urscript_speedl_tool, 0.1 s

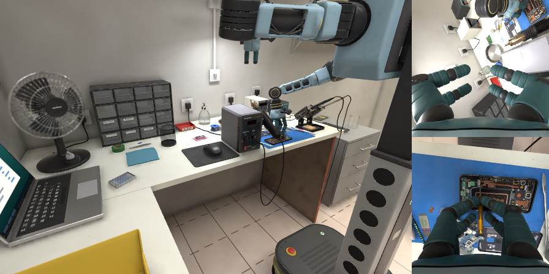R 398 435 1081, 14 97 -22, -84 0 -54, 0, tips 19 -7 131, 19 8 131, -19 16 131, -19 -16 131. L 203 45 1016, 12 72 68, -12 69 -71, 28, tips 19 22 109, 19 -22 109, -19 -22 109, -19 22 109. Base. Camera 1214, -1 39 92, 100 2 0

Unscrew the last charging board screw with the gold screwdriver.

speedl(in_tool([-0.003, 0.001, 0.012, 0.00, 0.00, 0.00]), a=5) # right
rq_move(255) # right
set_thumb([0.000, 0.000, 0.000]) # right
set_index([0.000, 0.000, 0.000]) # right
set_middle([0.000, 0.000, 0.000]) # right
set_ring([0.000, 0.000, 0.000]) # right
speedl(in_tool([0.000, 0.000, 0.000, 0.00, 0.00, 0.00]), a=5) # left
rq_move(191) # left
set_thumb([0.000, 0.000, 0.000]) # left
set_index([0.000, 0.000, 0.000]) # left
set_middle([0.000, 0.000, 0.000]) # left
set_ring([0.000, 0.000, 0.000]) # left
set_base([0.000, 0.000, 0.00])
